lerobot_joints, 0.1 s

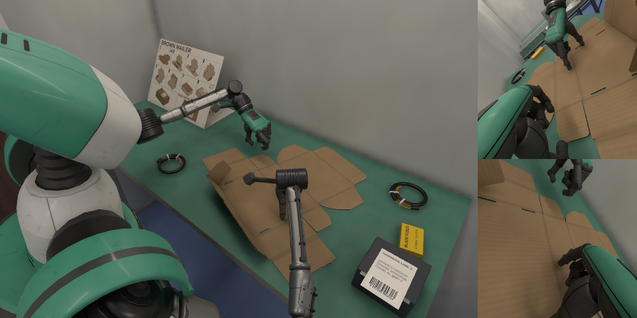R joints 56 29 -51 102 48 -71 7, 537 -12 15, 2 1 -100, 69 72 2, 66, tips 15 -10 122, 16 98 125, 6 44 74, -10 40 66, -21 39 60. L joints 70 35 -41 56 99 -86 -75, 616 214 43, 1 -19 -98, -9 98 -19, 29, tips 16 -16 107, 16 -78 108, 6 -44 74, -10 -40 66, -22 -39 59. Torso joints 186. Base. Camera 116 -442 668, 42 65 -63, 82 -57 -5
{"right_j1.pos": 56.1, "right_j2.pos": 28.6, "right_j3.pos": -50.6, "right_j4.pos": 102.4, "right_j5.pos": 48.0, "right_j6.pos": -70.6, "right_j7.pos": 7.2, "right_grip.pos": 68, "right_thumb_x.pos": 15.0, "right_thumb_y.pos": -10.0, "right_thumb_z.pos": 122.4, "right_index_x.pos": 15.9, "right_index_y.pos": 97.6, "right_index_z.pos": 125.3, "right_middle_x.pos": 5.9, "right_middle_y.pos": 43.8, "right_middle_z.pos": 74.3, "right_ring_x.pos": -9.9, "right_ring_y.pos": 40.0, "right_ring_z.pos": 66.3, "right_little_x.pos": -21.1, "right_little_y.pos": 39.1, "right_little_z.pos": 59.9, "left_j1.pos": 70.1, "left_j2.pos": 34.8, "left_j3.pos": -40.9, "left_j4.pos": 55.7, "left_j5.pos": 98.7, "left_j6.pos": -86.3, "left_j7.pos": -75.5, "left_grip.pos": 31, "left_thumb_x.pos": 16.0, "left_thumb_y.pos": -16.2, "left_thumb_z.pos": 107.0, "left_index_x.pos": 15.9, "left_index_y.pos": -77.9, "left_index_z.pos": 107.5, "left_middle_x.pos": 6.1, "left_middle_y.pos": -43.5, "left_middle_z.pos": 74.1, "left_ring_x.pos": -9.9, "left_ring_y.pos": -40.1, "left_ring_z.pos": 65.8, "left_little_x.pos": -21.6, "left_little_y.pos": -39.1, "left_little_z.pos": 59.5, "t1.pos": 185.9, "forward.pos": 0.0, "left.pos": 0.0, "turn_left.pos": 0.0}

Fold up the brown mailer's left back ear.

{"right_j1.pos": 55.7, "right_j2.pos": 28.3, "right_j3.pos": -51.4, "right_j4.pos": 101.3, "right_j5.pos": 47.5, "right_j6.pos": -70.7, "right_j7.pos": 7.2, "right_grip.pos": 53, "right_thumb_x.pos": 18.9, "right_thumb_y.pos": -8.2, "right_thumb_z.pos": 122.2, "right_index_x.pos": 16.1, "right_index_y.pos": 91.3, "right_index_z.pos": 126.5, "right_middle_x.pos": 5.9, "right_middle_y.pos": 43.7, "right_middle_z.pos": 74.2, "right_ring_x.pos": -10.0, "right_ring_y.pos": 40.3, "right_ring_z.pos": 66.2, "right_little_x.pos": -21.4, "right_little_y.pos": 39.2, "right_little_z.pos": 60.2, "left_j1.pos": 67.8, "left_j2.pos": 36.1, "left_j3.pos": -41.1, "left_j4.pos": 59.8, "left_j5.pos": 96.6, "left_j6.pos": -82.1, "left_j7.pos": -73.2, "left_grip.pos": 31, "left_thumb_x.pos": 16.0, "left_thumb_y.pos": -16.4, "left_thumb_z.pos": 107.0, "left_index_x.pos": 15.9, "left_index_y.pos": -77.9, "left_index_z.pos": 107.5, "left_middle_x.pos": 6.1, "left_middle_y.pos": -43.5, "left_middle_z.pos": 74.2, "left_ring_x.pos": -10.0, "left_ring_y.pos": -40.2, "left_ring_z.pos": 66.2, "left_little_x.pos": -21.0, "left_little_y.pos": -39.1, "left_little_z.pos": 60.0, "t1.pos": 185.1, "forward.pos": 0.1, "left.pos": -0.1, "turn_left.pos": 0.0}
